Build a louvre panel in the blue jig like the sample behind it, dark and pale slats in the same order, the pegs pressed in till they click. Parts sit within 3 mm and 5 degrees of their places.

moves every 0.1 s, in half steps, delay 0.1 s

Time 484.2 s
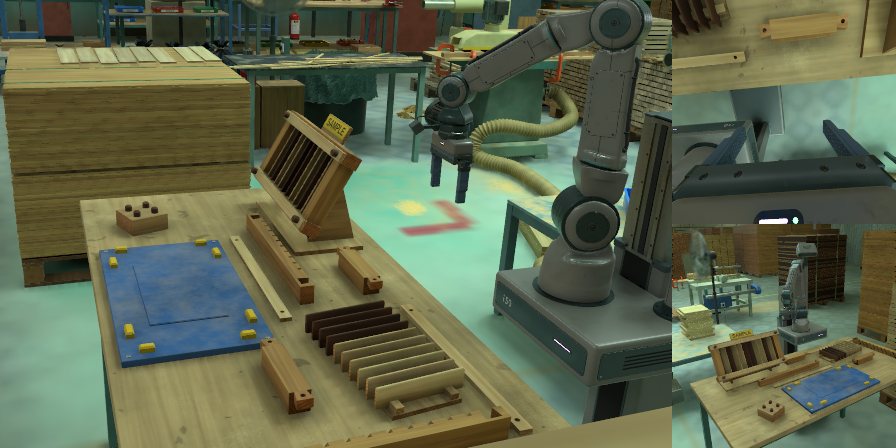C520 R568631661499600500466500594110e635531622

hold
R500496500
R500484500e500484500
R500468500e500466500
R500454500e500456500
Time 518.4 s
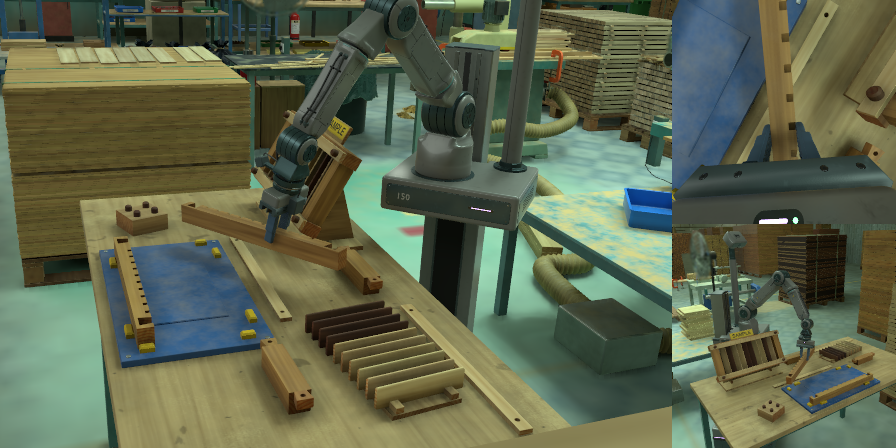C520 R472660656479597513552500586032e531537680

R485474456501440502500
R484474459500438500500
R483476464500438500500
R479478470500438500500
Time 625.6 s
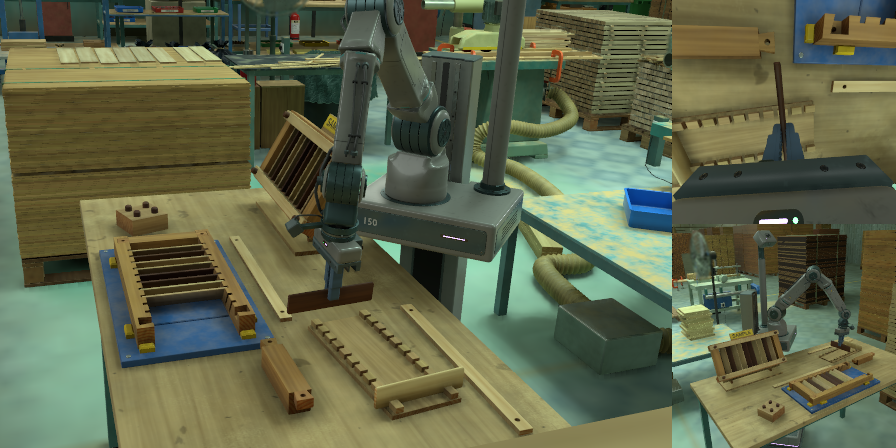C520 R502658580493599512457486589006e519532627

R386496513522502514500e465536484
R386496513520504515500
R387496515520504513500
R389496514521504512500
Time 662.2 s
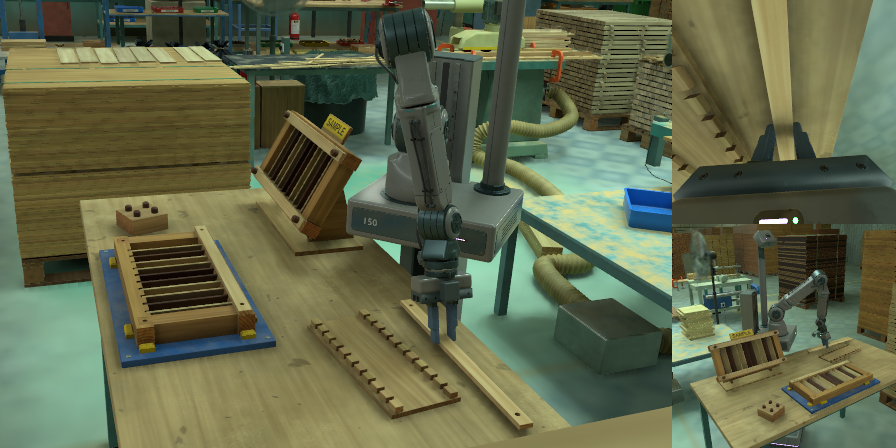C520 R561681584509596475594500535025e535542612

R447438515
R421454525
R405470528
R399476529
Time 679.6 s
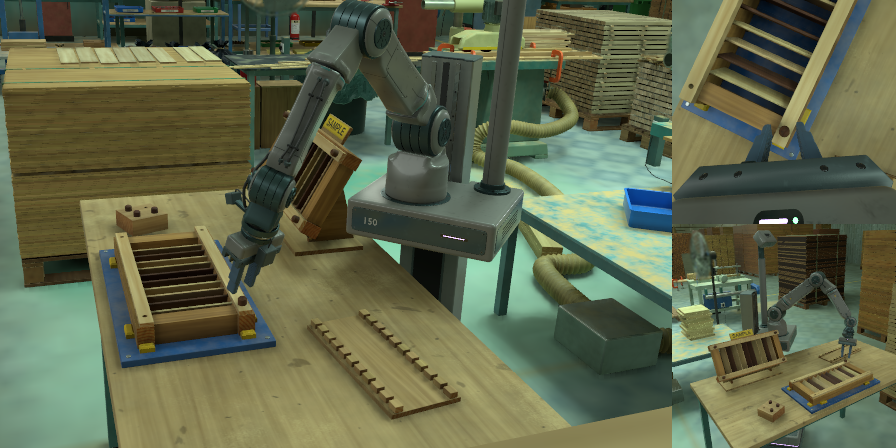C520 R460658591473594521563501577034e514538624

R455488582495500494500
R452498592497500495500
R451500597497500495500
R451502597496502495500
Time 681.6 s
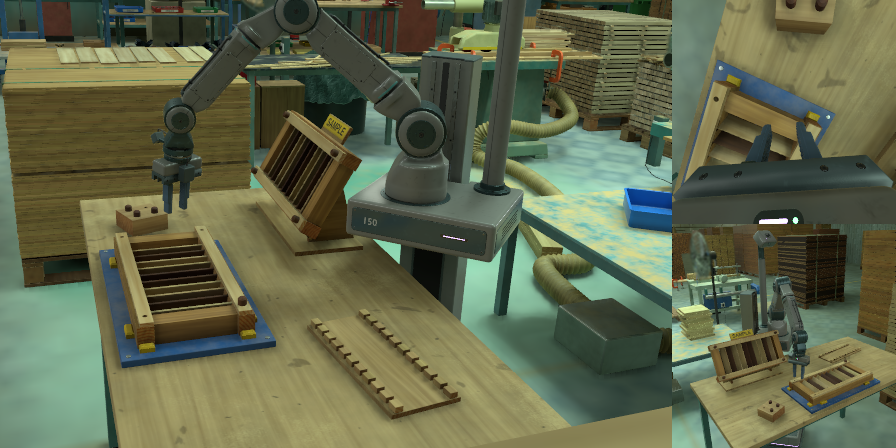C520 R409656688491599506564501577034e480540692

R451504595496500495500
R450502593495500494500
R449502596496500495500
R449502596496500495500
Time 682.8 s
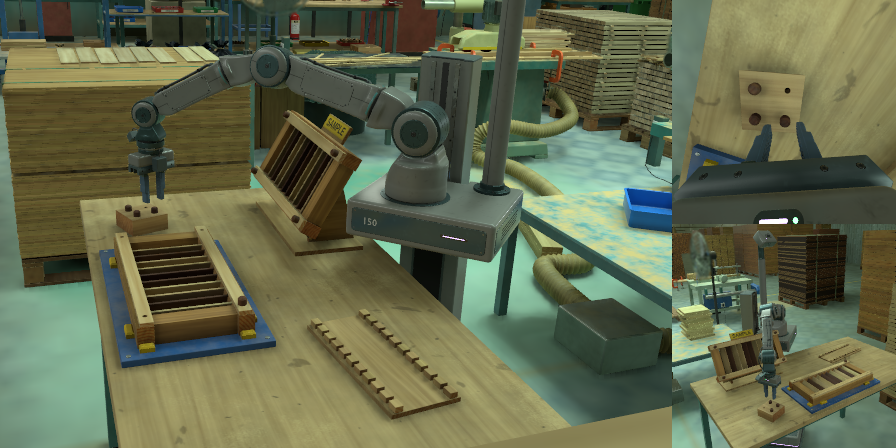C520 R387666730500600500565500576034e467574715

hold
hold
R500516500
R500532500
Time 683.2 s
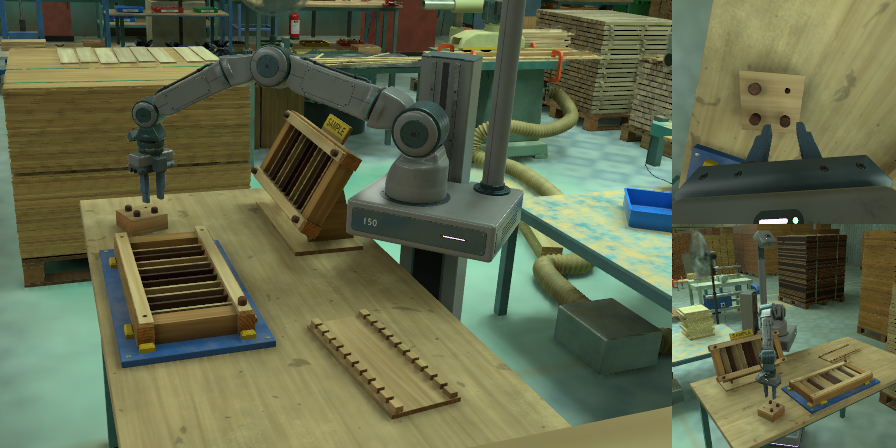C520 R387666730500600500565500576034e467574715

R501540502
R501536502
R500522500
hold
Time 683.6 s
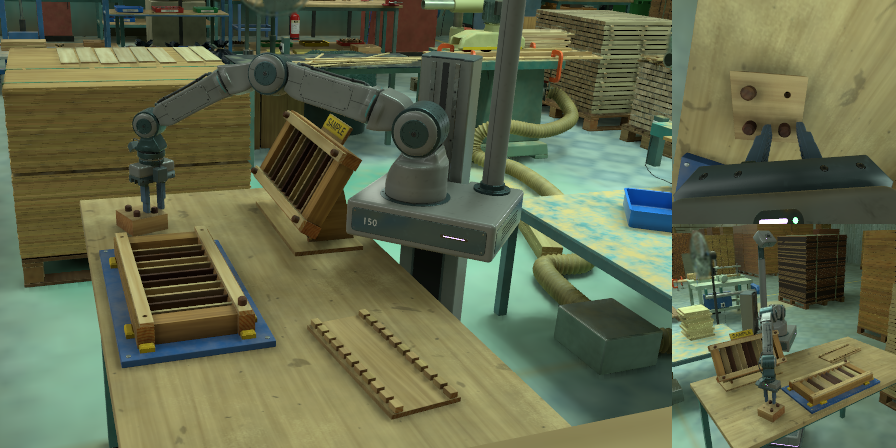C520 R387674731500600500565500576034e465579715

R502500499
hold
hold
R500500500497500499466
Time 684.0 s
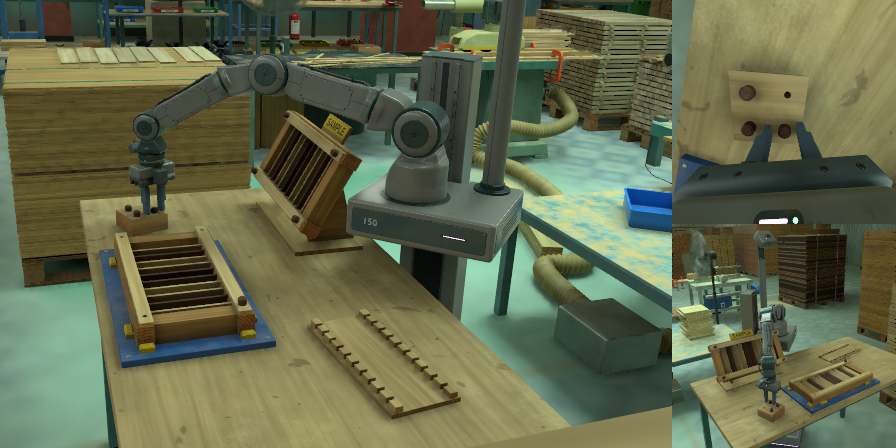C520 R387674731500600500565500576034e465579715

hold
R500500500500500500500
hold
R500496500
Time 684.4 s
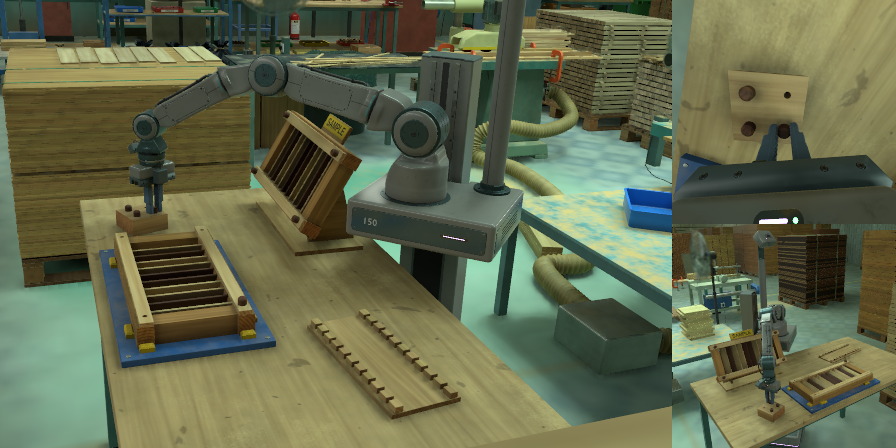C520 R387674731500600500565500576016e465580716

R500480500
R500460500
R500444500e512466503
R503434496e513460505
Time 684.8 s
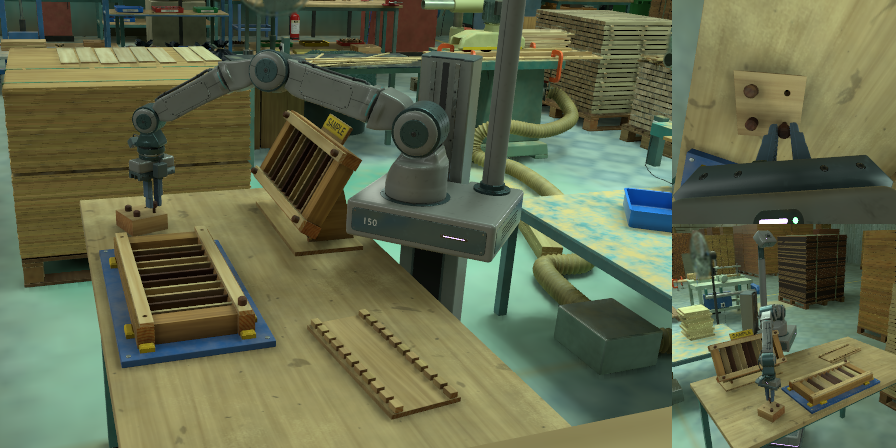C520 R387668731500600500565500576016e466577715

R513432485
R525434470
R546450449
R562470432500498500500
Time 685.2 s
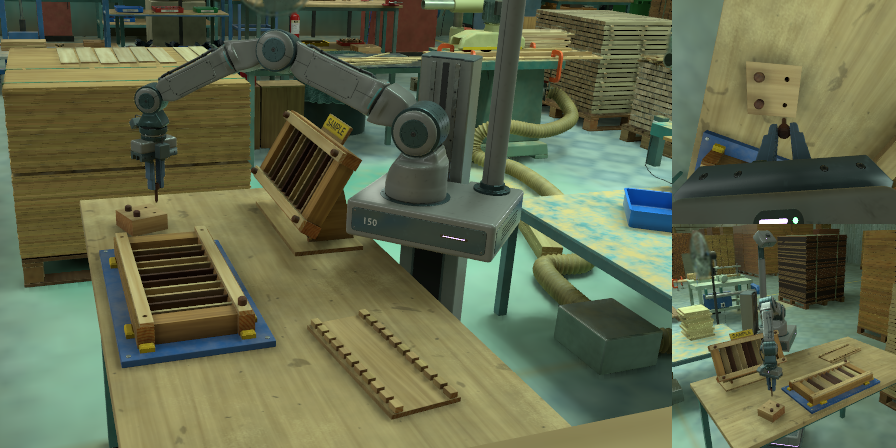C520 R390655726500600500565500576016e470565715

R571482421
R572484419
R572484420
R574484419e540438467
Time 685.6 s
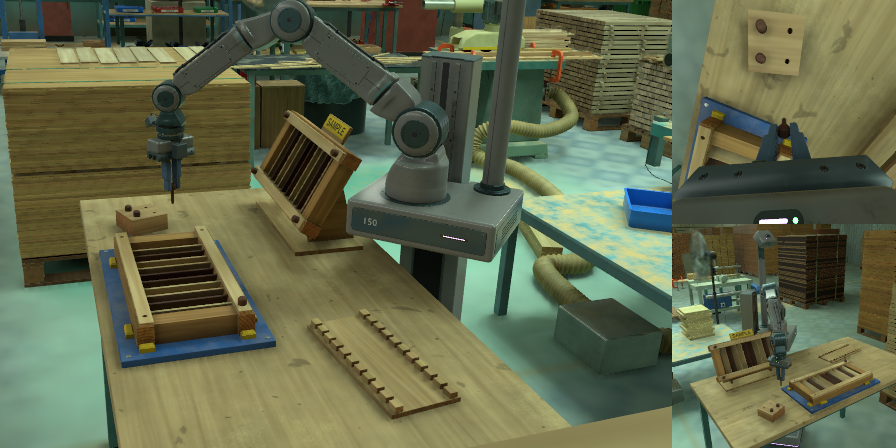C520 R405651710499600500564500577016e478547708

R573484418e540444467
R571488421499498498500e536450465
R561502433e525466468
R549518445e512482474
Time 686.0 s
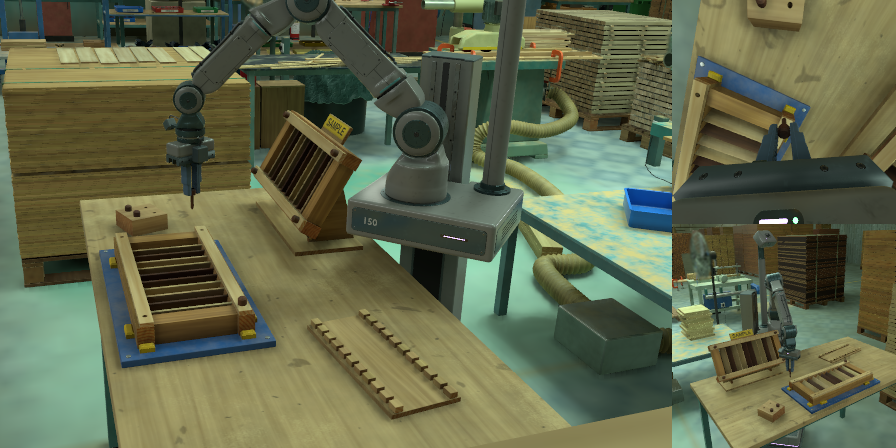C520 R420648693499600500563500577016e486534700

R531532467e497500484
R514538484e486512494
R505528496e488512499
Re496506500
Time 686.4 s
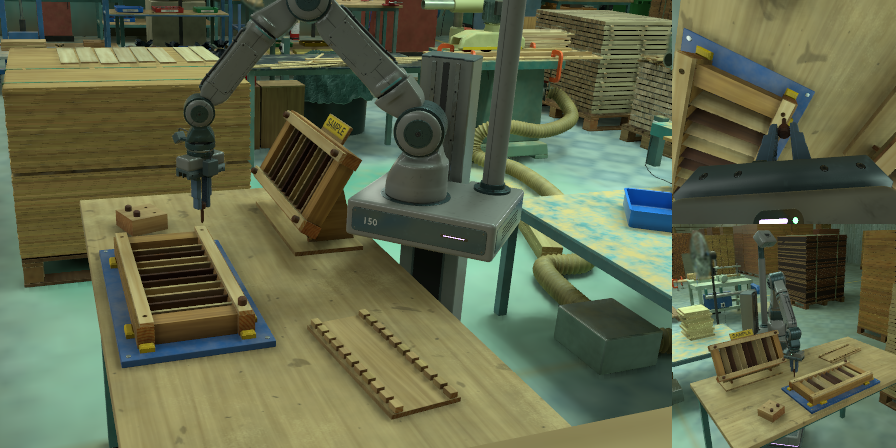C520 R426655687500600500563500577016e487533697

hold
hold
R497508499501500502500
R497514499
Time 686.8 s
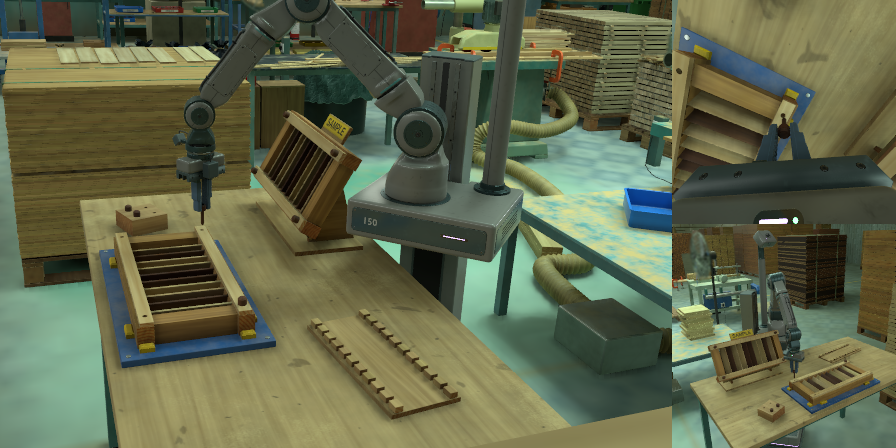C520 R426656687500600500563500577016e486534697

R499518498
R500516500
R500516500
R500514500
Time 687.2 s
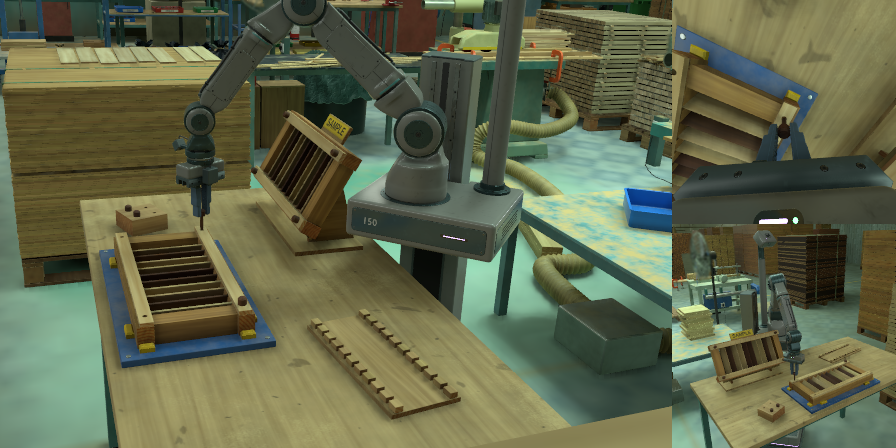C520 R425659687499600500563501577016e484536696

R500516500
R500516500
R500512500
hold
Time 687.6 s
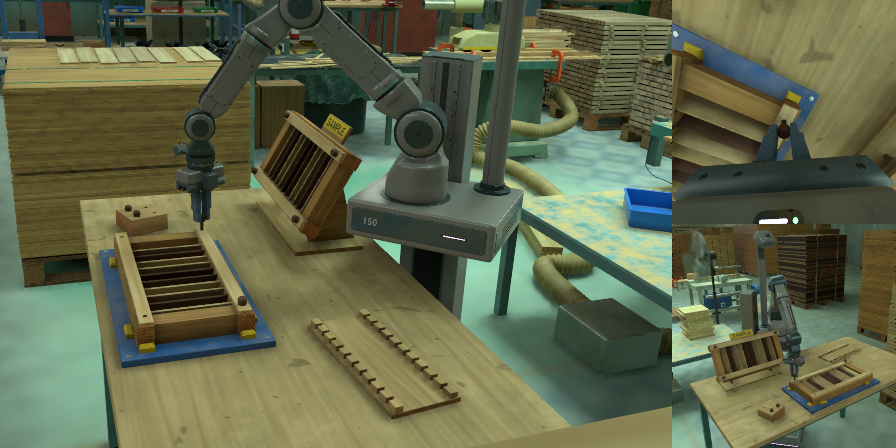C520 R425662687499600500563501577016e483537696

hold
hold
R500512500
R500522500
R500528500
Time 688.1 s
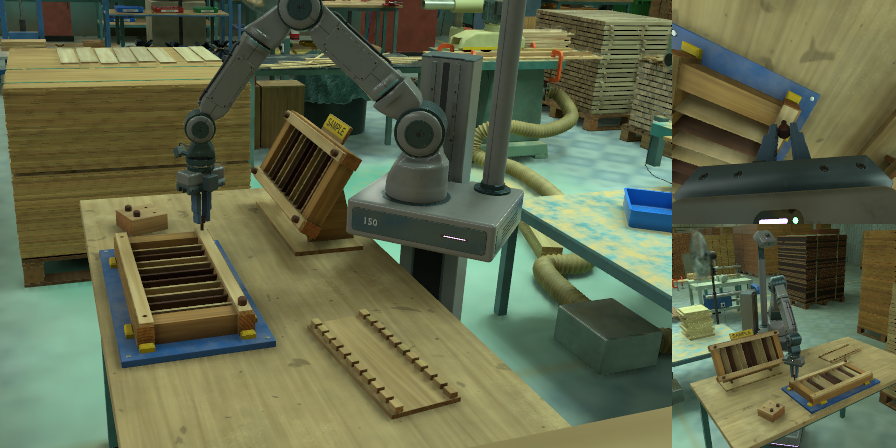C520 R426664687499600500563501577016e482538696

R500530500
R500536500
R500534500502500499500
R500524500
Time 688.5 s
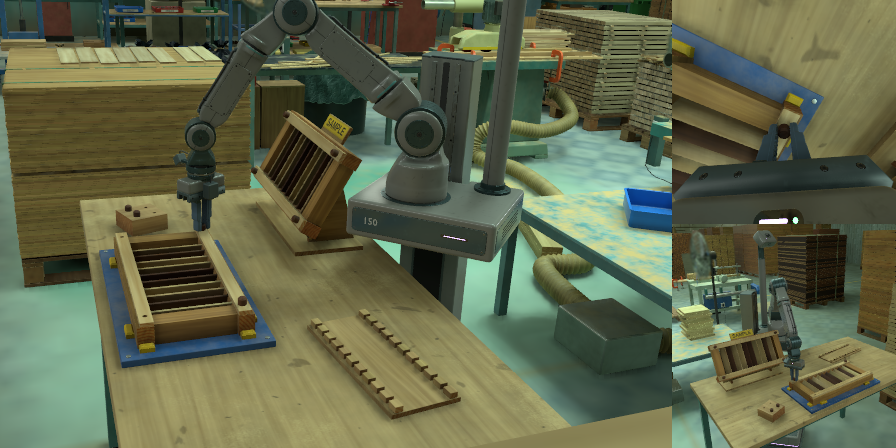C520 R425668687499600500563501577017e480541696

hold
hold
R500510500500500500500
R500498500
R500496500
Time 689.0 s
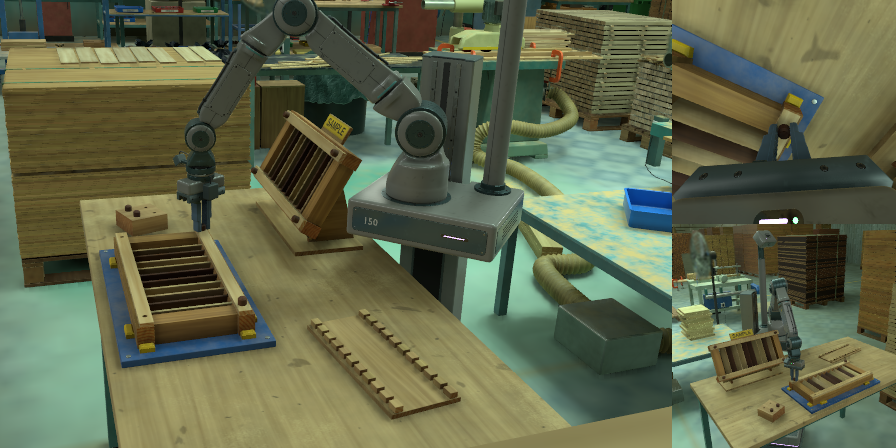C520 R425668687499600500563500577017e479541695

hold
hold
R500496500500500500517
hold
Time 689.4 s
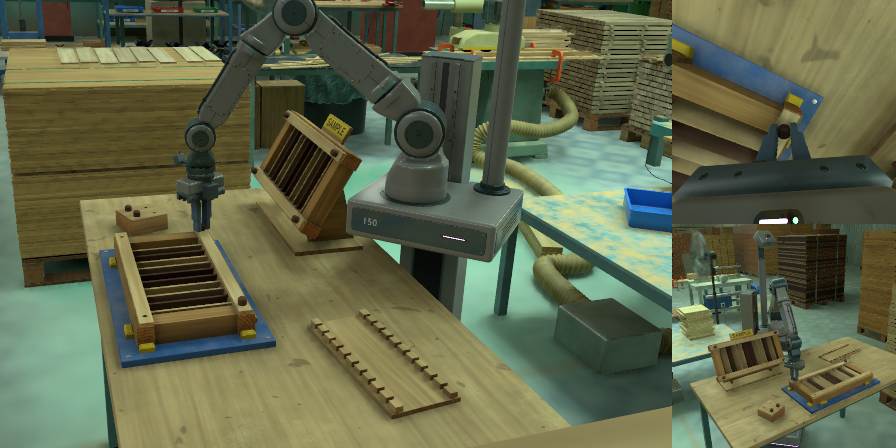C520 R425668687499600500563500577016e480541695

hold
R500500500
R500490500
R500472500
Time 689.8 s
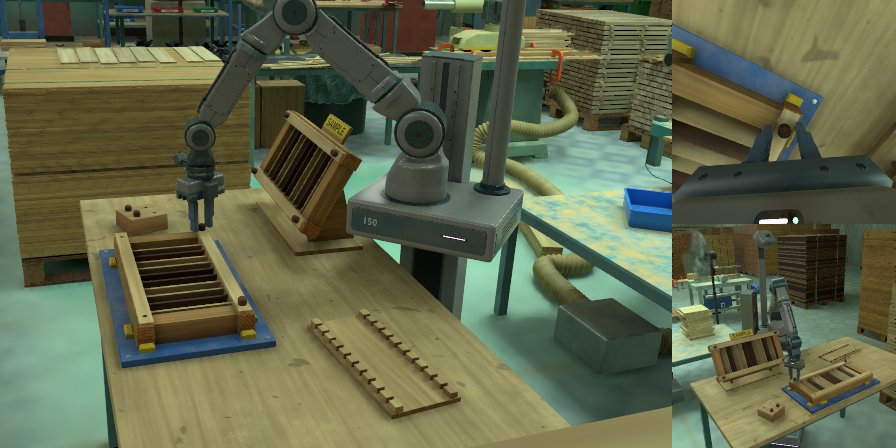C520 R425668687499600500563500577033e480541695

R494452505501498502500e523476511
R484438512501496502500
R464446531503490505500
R440470549506484508500
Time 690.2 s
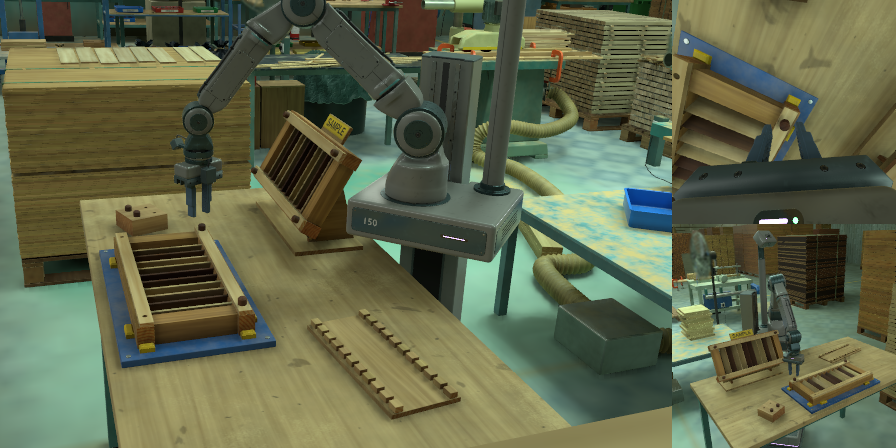C520 R423657689498600501562501579033e484536697

R421492565508480512500
R411502572508478512500
R411502572509476514500
R410504571507476514500
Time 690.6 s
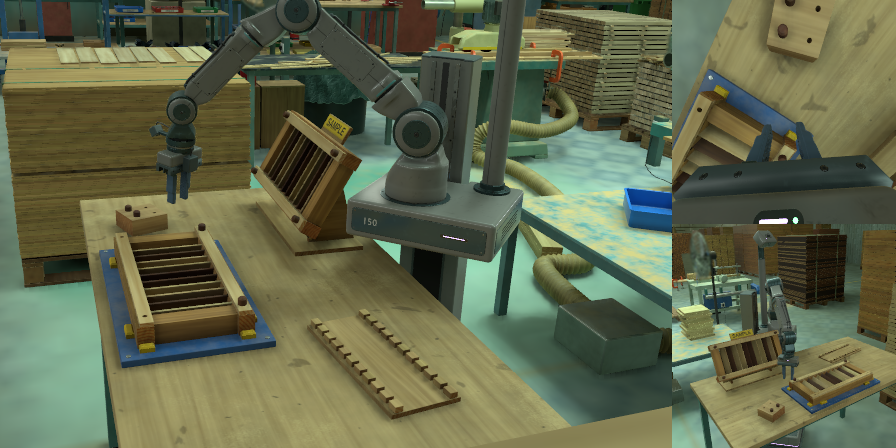C520 R406655703490599505549500587033e481540701

R410504571507476514500e474552544
R409504573507478514500
R409504573506478517500
R408504571504476518500
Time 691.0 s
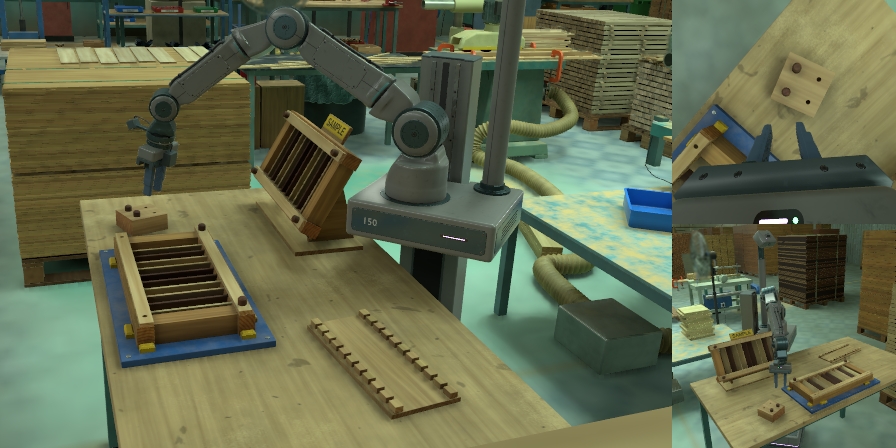C520 R387655718479597508534500594033e475551710

R416510565503478516500
R427524556504482513500
R449538538503486510500
R471544518501492506500
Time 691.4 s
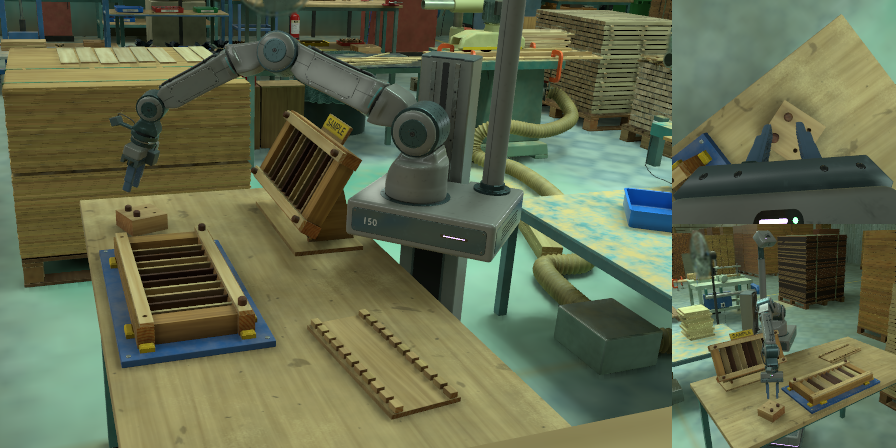C520 R371659731468595506520500598033e470567717

R488536508
R496518500
hold
hold
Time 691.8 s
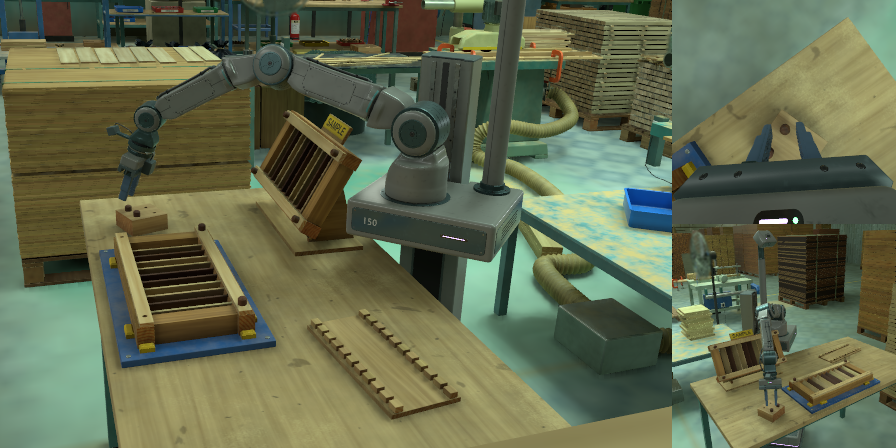C520 R368665732466594506517500598033e468575719

hold
R500516500
R500532500
R502542499
R500536500
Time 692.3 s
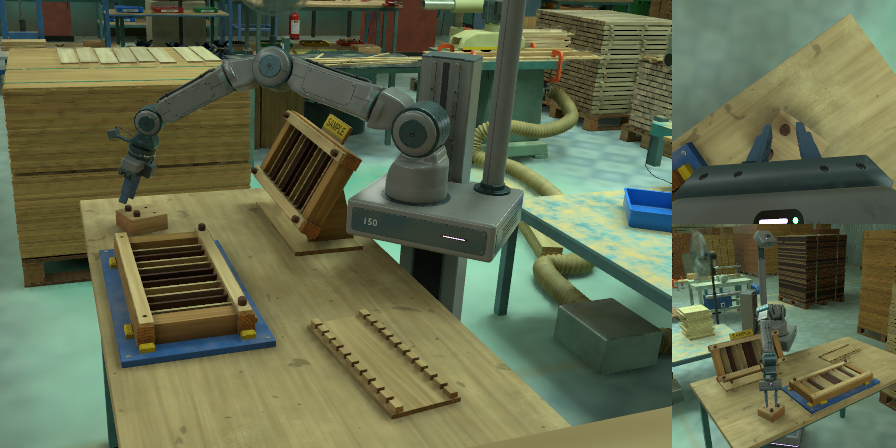C520 R368668732466594506518500598033e467577719

R503522501
R500508500
hold
hold
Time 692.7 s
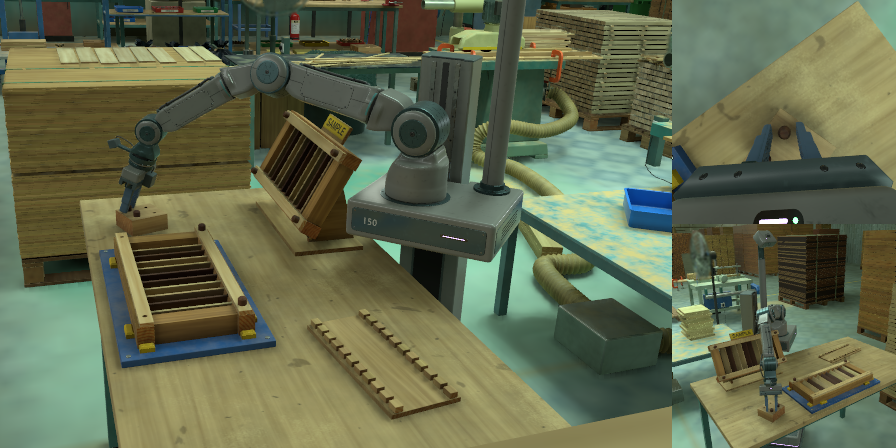C520 R368673732466594506518500598033e466580719

R500500500500500500466
hold
hold
hold
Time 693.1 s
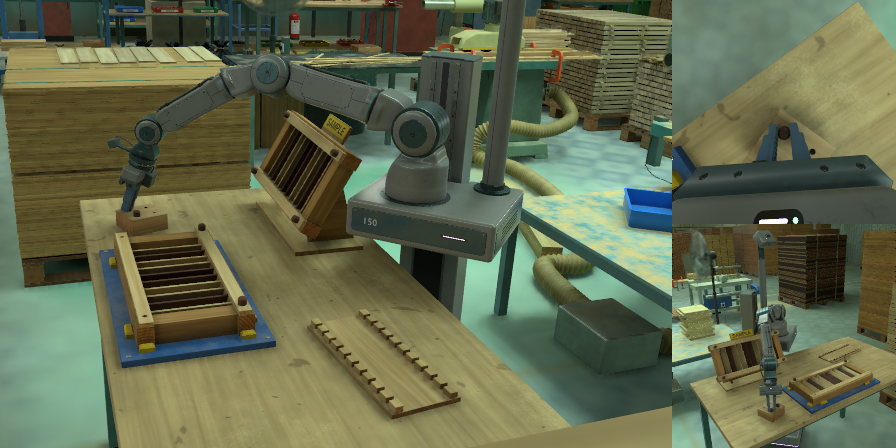C520 R368673732466594506518500598016e466580719

R500496500
R500478500
R500458500
R502440499
R502432495e514458502
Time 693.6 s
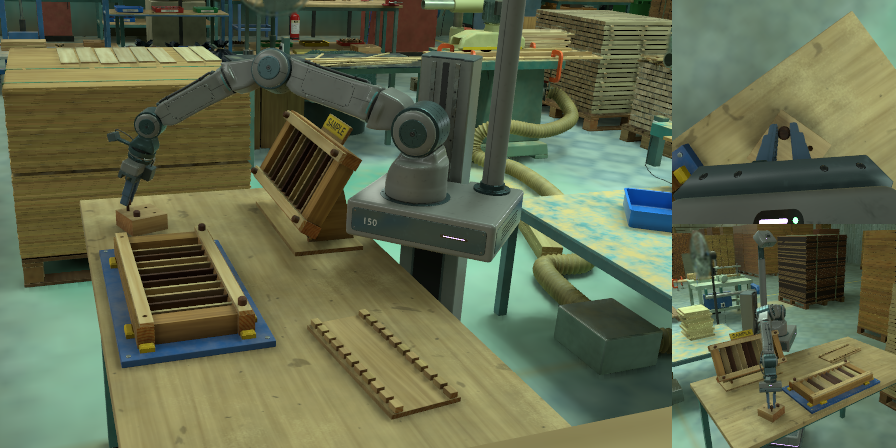C520 R368667732466594506518500598016e467577719

R504430476e515450495
R510438453
R516456423
R521472401
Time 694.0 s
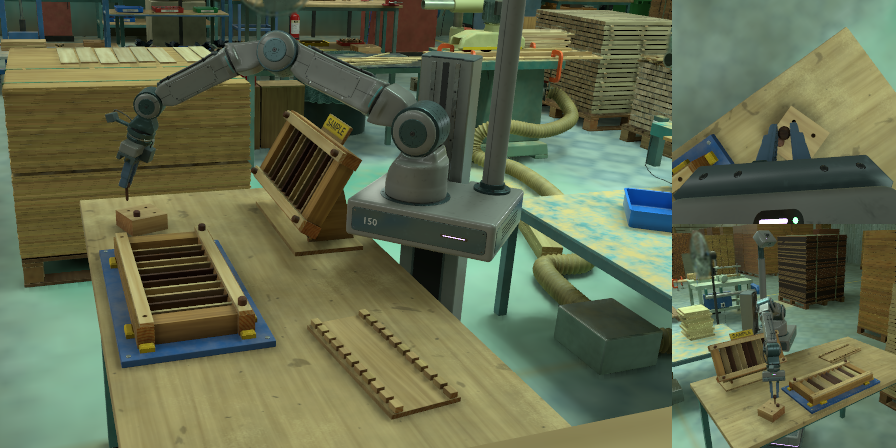C520 R370654726466594506518500598016e470567717

R523484391
R524486388502498499500
R525486390
R525486390
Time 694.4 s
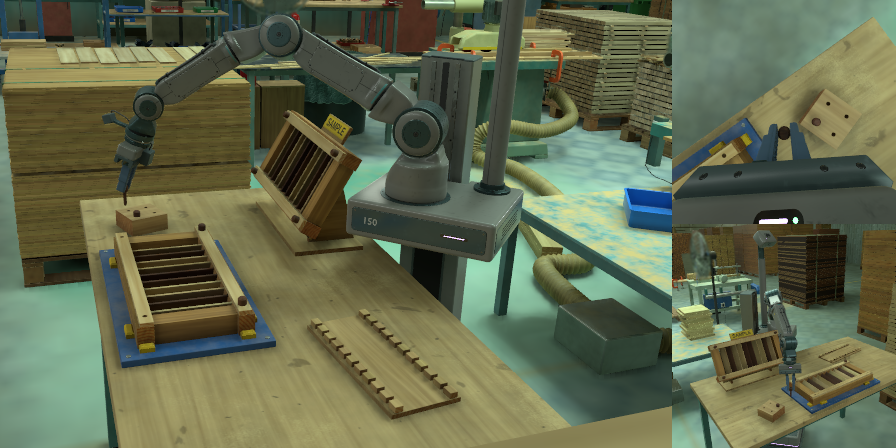C520 R374650703466594506517500599016e472555705

R523486391
R522488394e507478446
R520502404
R518518422
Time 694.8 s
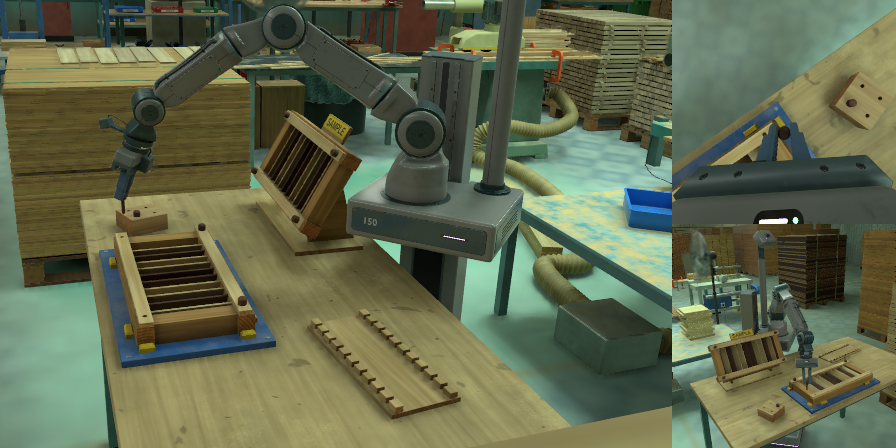C520 R379648680466594506517500599016e473549692

R512534452
R505540478
R502528495
R499510498
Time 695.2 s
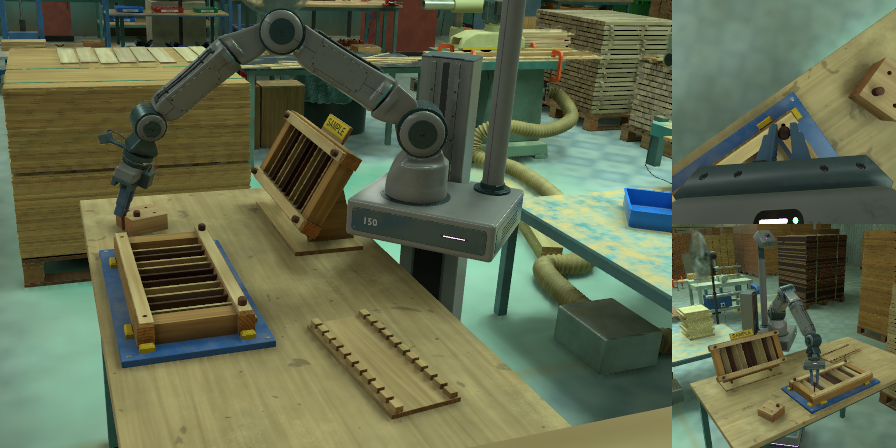C520 R381655671466594506517500599016e472550685

hold
hold
R497506499
R496512497501500502500
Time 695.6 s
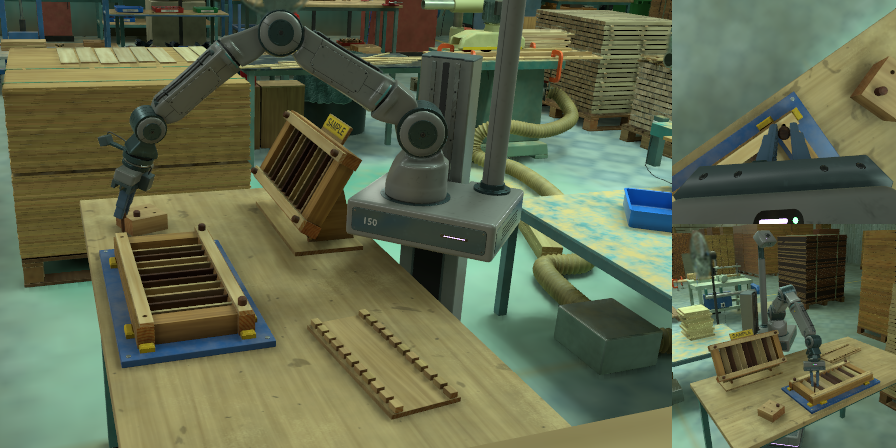C520 R381655671466594506517500599016e472551685

R498516496
R499516498
R500514500
R500514500
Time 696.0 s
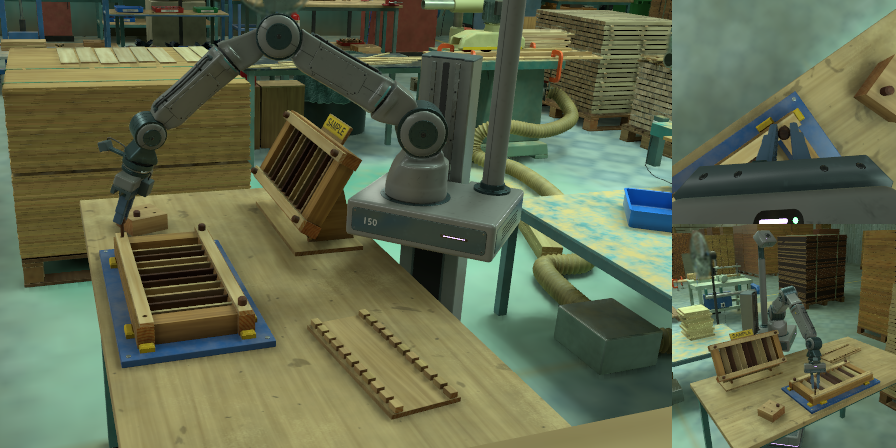C520 R381658671466594506517499599016e471553684

R501516502
R501516502
R500510500
R500504500
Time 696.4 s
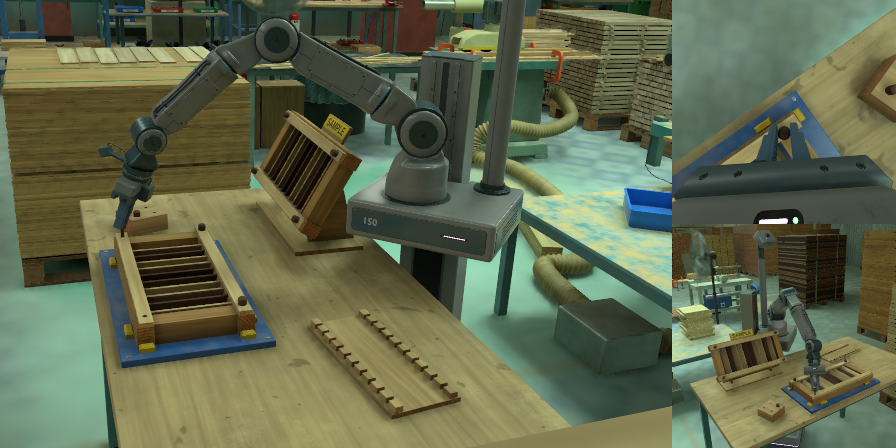C520 R381661671466594506517500599016e470554683

hold
hold
R500514500
R500524500
R500530500
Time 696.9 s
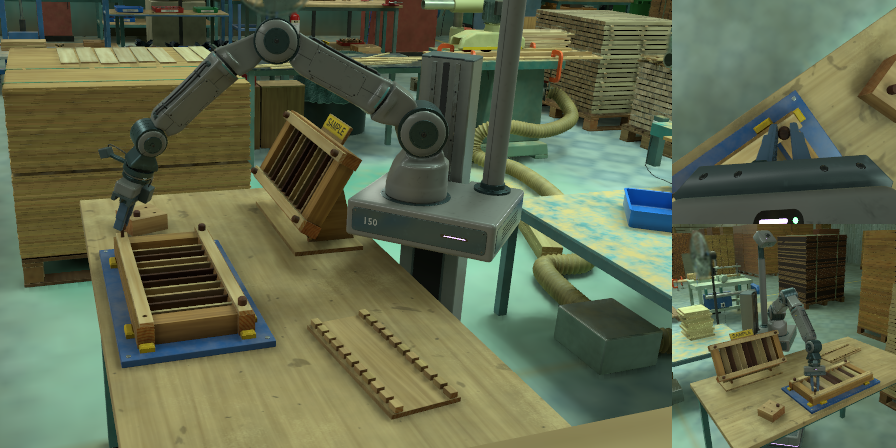C520 R381663671465594506517500599016e469555683

R502532499
R502538499
R502538499
R502528499
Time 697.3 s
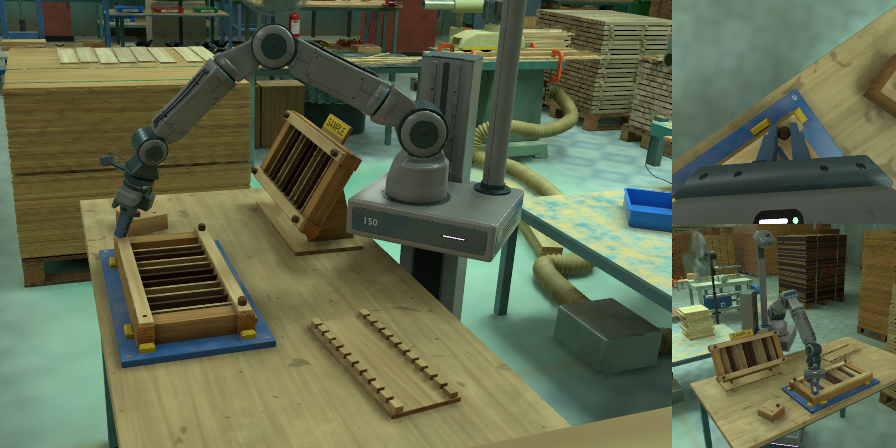C520 R381667671465593506517500599017e468558682

hold
hold
R500512500
R500500500500500500500
R500498500
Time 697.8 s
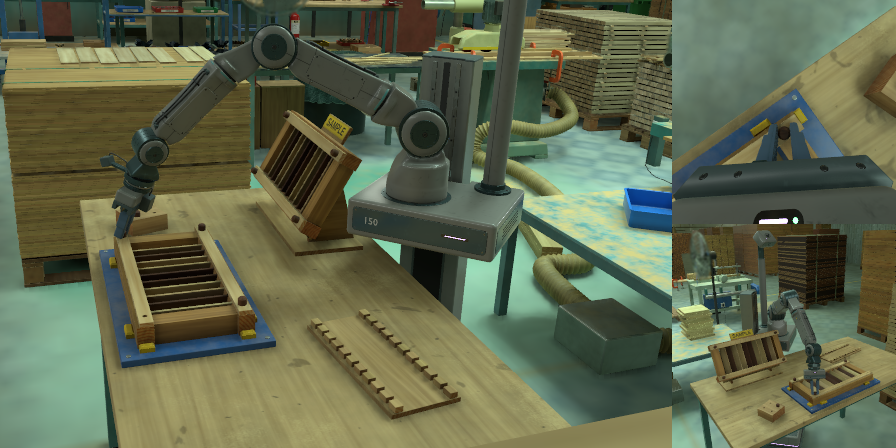C520 R381667671465593506517500599016e468558682

R500496500
hold
hold
R500496500500500500518
hold
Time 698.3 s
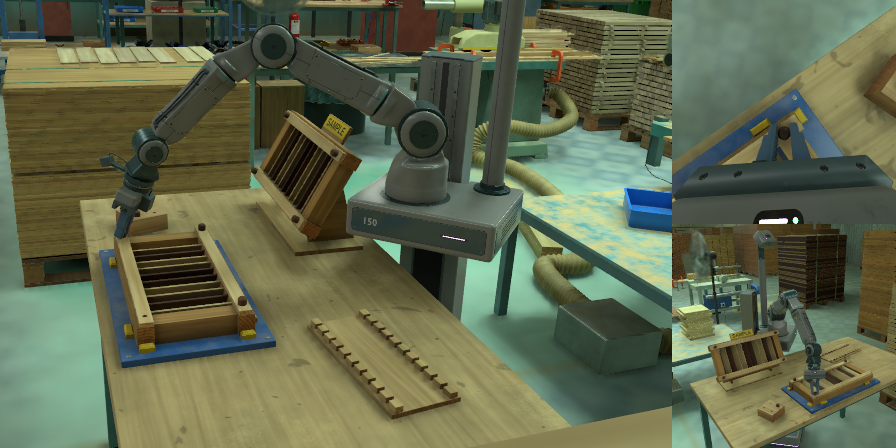C520 R381667671465593506517500599016e468557682

hold
hold
R500492500
R500474500
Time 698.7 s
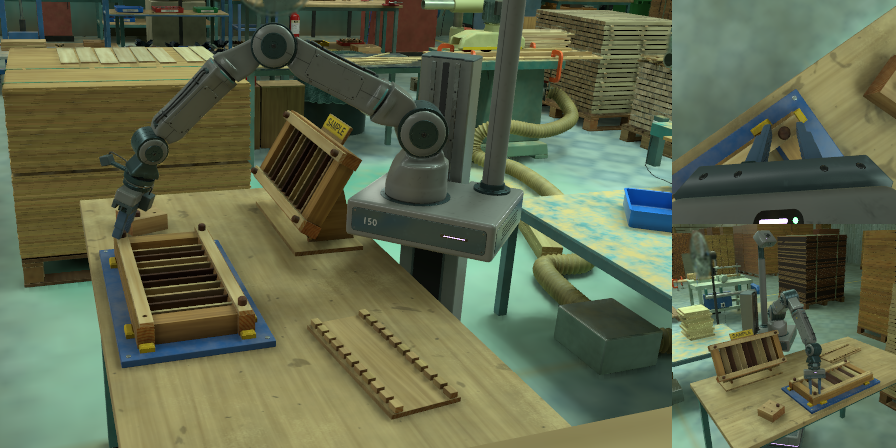C520 R381666671465593506517500599034e468557682

R500456504
R500442513
R498448537
R496466564e509486551
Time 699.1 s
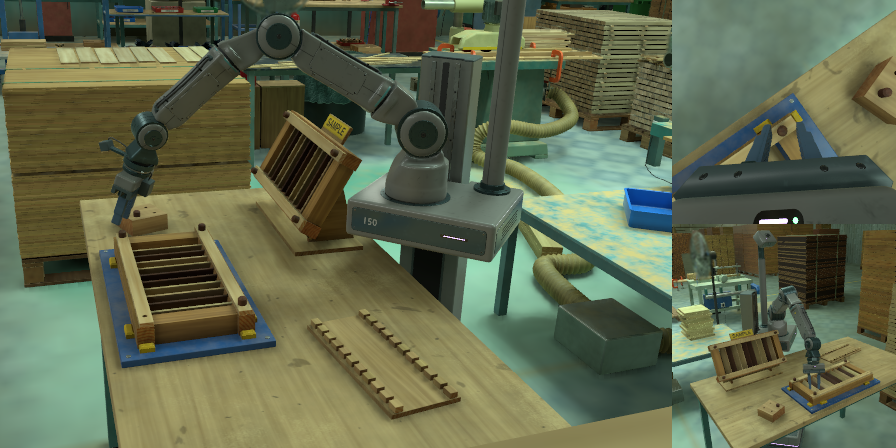C520 R380657673464593506517500599034e471552684

R493488586
R492500597499500498500
R491506600
R490506603
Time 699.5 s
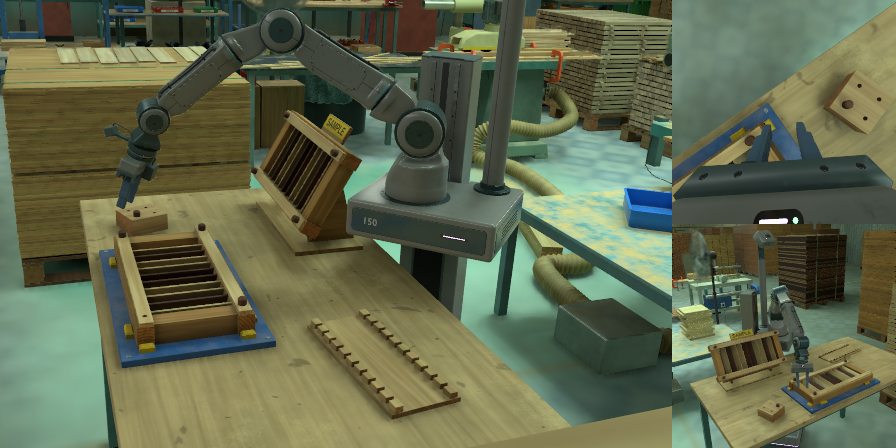C520 R379654691465594506517500599034e472551695

R493506604
R493506604499502498500
R492516593
R493530577
